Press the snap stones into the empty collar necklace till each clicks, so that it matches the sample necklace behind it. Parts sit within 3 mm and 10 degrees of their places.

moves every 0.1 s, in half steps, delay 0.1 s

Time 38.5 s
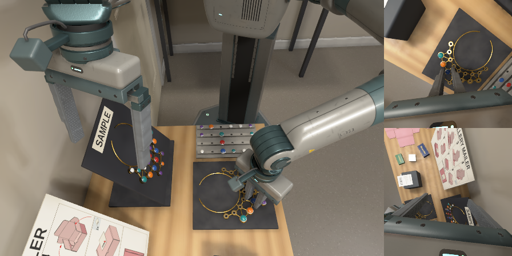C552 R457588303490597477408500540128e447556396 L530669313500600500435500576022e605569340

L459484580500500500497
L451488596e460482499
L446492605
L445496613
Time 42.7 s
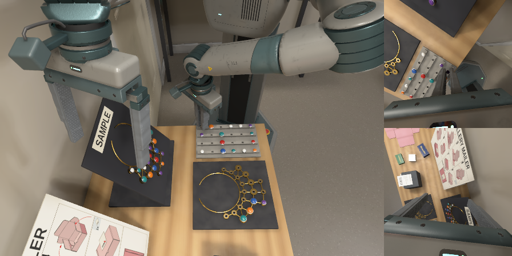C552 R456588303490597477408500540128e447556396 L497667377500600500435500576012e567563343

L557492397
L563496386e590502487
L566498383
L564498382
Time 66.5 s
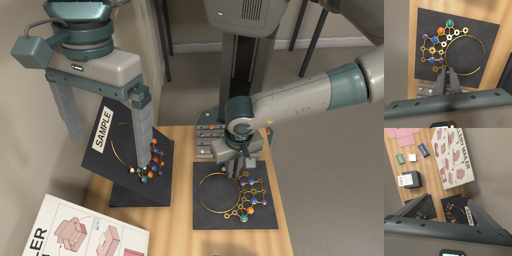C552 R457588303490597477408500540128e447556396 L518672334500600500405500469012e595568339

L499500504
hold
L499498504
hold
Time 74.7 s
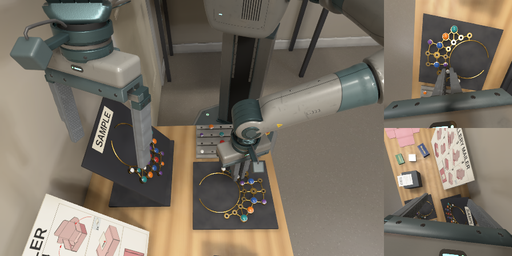C552 R457588303490597477408500540128e448556396 L522672331500600500405500469012e599568340

L500510503
L500502503
L500500503
hold
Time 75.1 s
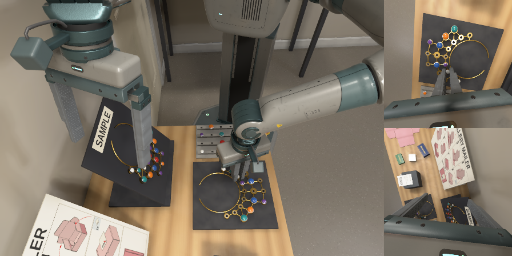C552 R457588303490597477408500540128e448556396 L522672331500600500405500469012e599568340

hold
L499494502
L499490502
hold
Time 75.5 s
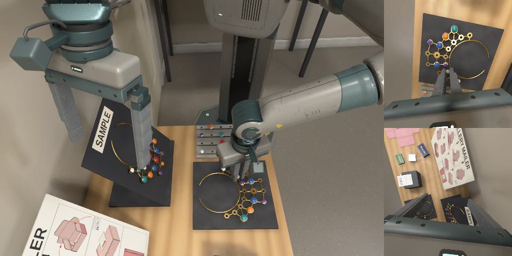C552 R457588303490597477408500540128e448556396 L522672331500600500405500469012e599568340

hold
hold
hold
L500502503
L500506503
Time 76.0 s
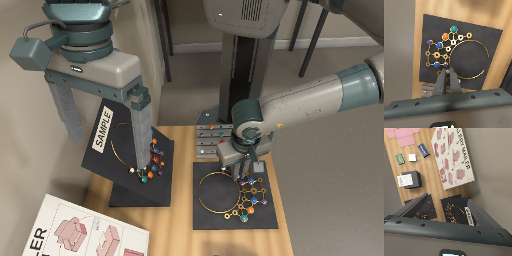C552 R457588303490597477408500540128e447556396 L522671331500600500405500469012e599567340

L500506503
L500502503500500500510
L500500503500500500506
L499498502
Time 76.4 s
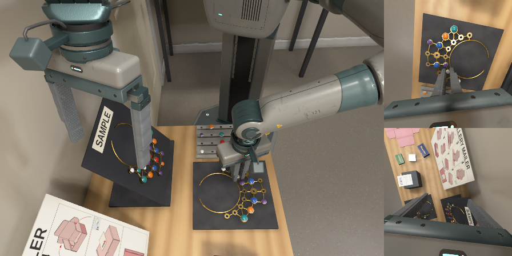C552 R457588303490597477408500540128e447556396 L522672331500600500405500469022e599568340

L497488503e492490501
L498476506500502500500
L494472521498512499500
L488476537498522499500
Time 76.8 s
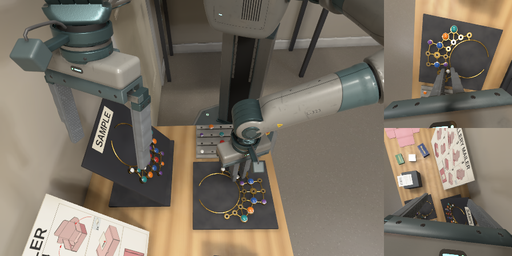C552 R457588303490597477408500540128e447556396 L522670331500600500405500469018e599566340

L478482562500530500500
L472486580500532500506
L466490596500532500500
L462492605500532500500
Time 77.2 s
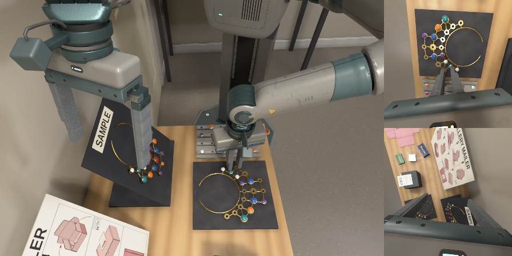C552 R457588303490597477408500540128e447556396 L519667340500600500401500484022e597564340

L461494612501532498500e436490503
L461496612501534498500
L462496611501534498500
L463498609502534501500
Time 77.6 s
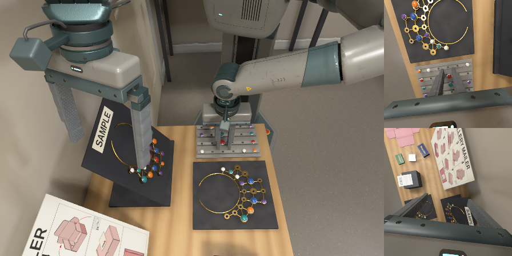C552 R456588303490597477408500540128e448556396 L512666361500600499400500506024e583561341

L466504596502532501500
L473510581502532501500
L482510557500526500500
L488508537500520500500
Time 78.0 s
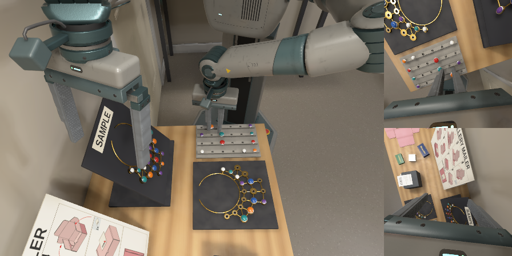C552 R456588303490597477408500540128e448556396 L506667375500600500403500524024e575562342

L494504521500512500500
hold
hold
hold
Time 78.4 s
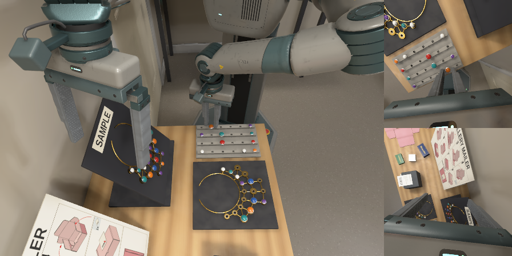C552 R456588303490597477408500540128e448556396 L505668380500600500405500533024e570563342

hold
hold
L502498501
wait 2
L502510501
L502520501e497514497
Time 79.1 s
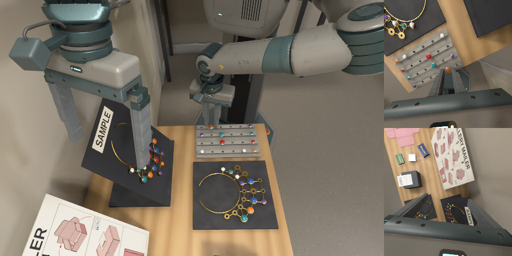C552 R456588303490597477408500540128e447556396 L505669380500600500406500533024e571564342

L502518501e496512499
Le498508499
L500502503
L500500503500500500477
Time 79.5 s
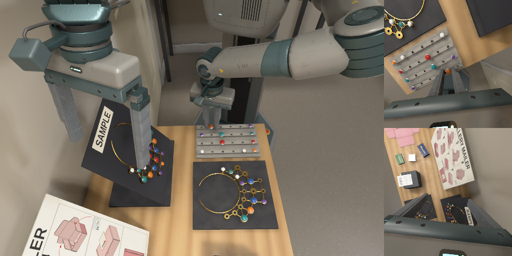C552 R456588303490597477408500540128e447556396 L505671380500600500406500533024e570565342

hold
hold
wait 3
L502486501
L501474498
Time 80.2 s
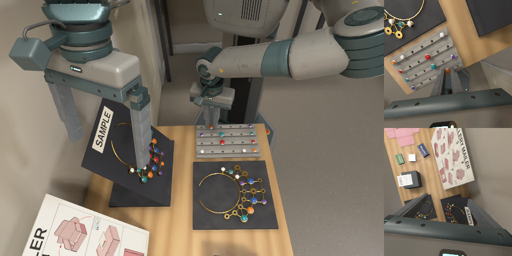C552 R456588303490597477408500540128e447556396 L505671380500600500406500533017e570565342

L508470486
L517476470
L530482447e555488493
L539486429e567488493
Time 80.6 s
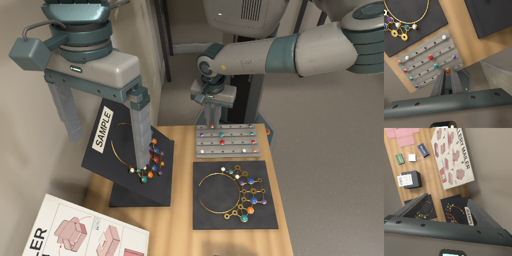C552 R456588303490597477408500540128e447555396 L507667377500600500406500533017e576562342

L546492414
L551496405
L553498402
L555498400
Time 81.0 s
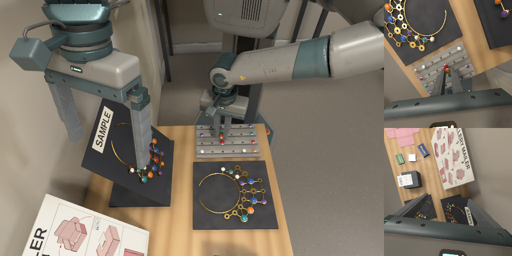C552 R456588303490597477408500540128e447556396 L514666364500600500406500533017e586561341

L555498400
L552500403e563506502
L546504414
L536510429
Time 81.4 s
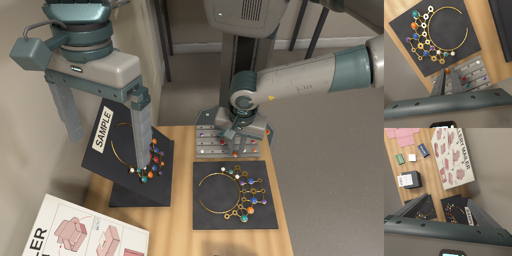C552 R457588303490597477408500540128e447556396 L524666344500600500406500533017e602563341

L526510452
L517508470
L508504486
hold
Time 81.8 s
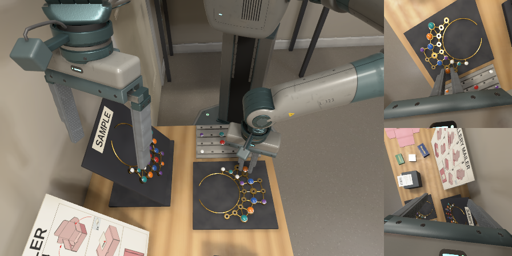C552 R457588303490597477408500540128e447556396 L529668335500600500406500533017e606564341

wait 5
L497498503
hold
hold
hold
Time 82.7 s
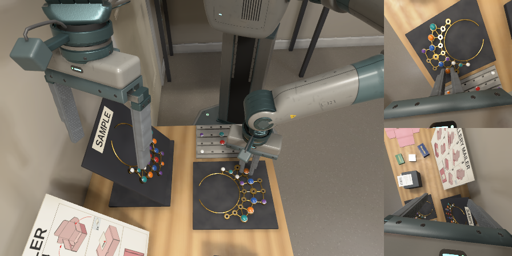C552 R457588303490597477408500540128e447556396 L529668334500600500406500533017e606565341

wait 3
L497506503
L497514503
L497520503
L497518503
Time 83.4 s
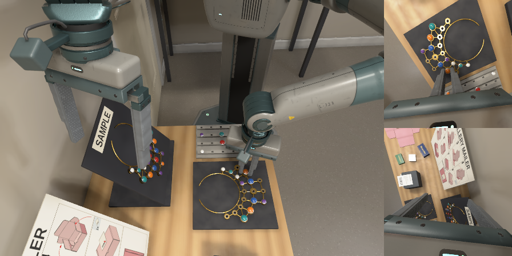C552 R457588303490597477408500540128e447556396 L529670335500600500406500533017e606565341

L497512503
hold
hold
hold
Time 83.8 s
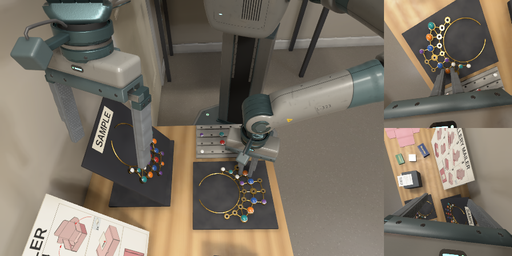C552 R457588303490597477408500540128e447555396 L528671335500600499405500533017e605567340

L500512503
L500518503
hold
hold
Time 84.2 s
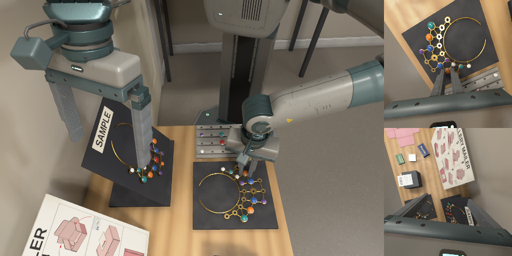C552 R457588303490597477408500540128e448556396 L528672335500600499406500533017e605567340

L499508504
L499500504
hold
L499498504
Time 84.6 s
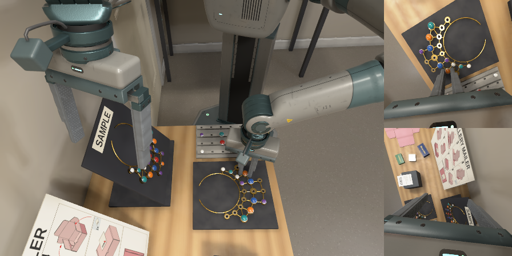C552 R457588303490597477408500540128e448556396 L528672334500600500406500533017e605567340

hold
hold
hold
L500498503502500501510
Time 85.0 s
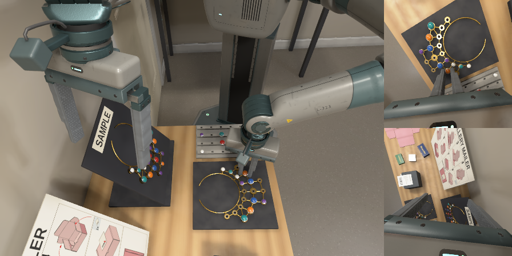C552 R457588303490597477408500540128e447556396 L528672335500600500406500533017e605567340

L500498503502502501505
L499496502
L499488502
L498478506e492486501
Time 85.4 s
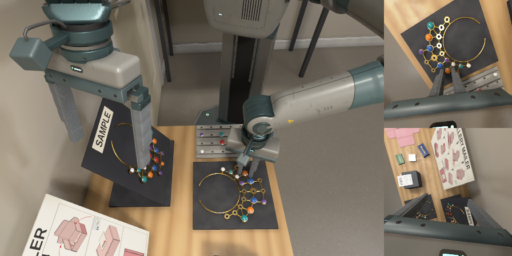C552 R457588303490597477408500540128e447555396 L528672335499600500406499533022e606567340

L493472518498496499500
L486474537498494499500
L477480561500492500500
L469486577500492500503
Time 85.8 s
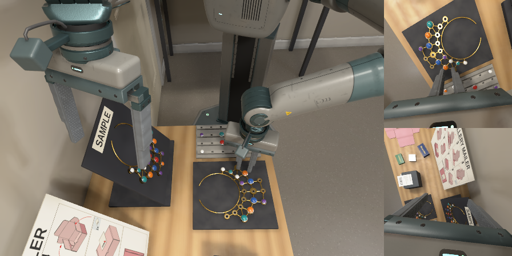C552 R457588303490597477408500540128e447555396 L527668338500600500405500531022e605564341

L464490592500492500500
L460494601500492500500
L458494607501492498500e434494499
L459496605501492498500e428492501
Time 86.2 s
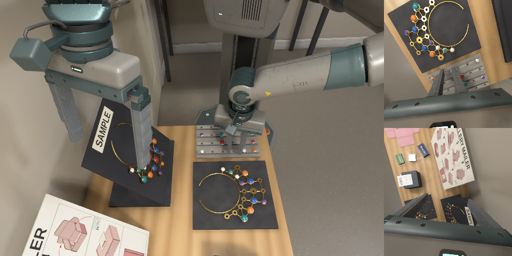C552 R457588303490597477408500540128e447555396 L521666354500600500404500526025e598562340

L463502594500494500500e432498502
L471508577502494501500e445504502
L480510556502494501500
L488508537
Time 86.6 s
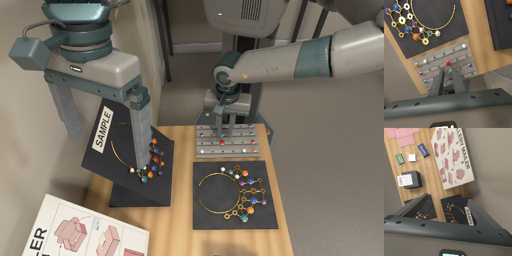C552 R456588303490597477408500540128e447555396 L515667369500600500403500523025e586561341

L494506521500496500500
L497502510
hold
hold
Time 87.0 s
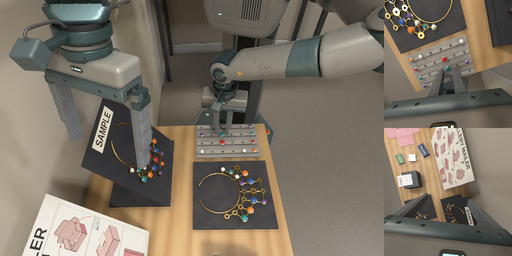C552 R456588303490597477408500540128e447555396 L513668372500600500402500520025e582562341

hold
hold
hold
L502500501
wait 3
L499508502
L499518502
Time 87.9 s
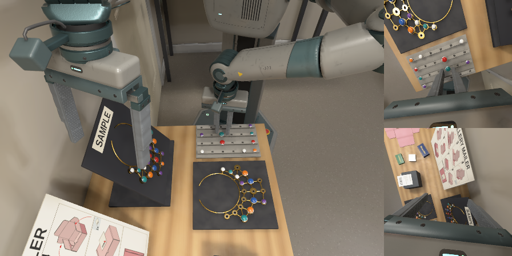C552 R456588303490597477408500540128e447555396 L514668372500600500402500520025e582562341

L499518502
hold
hold
L500498503
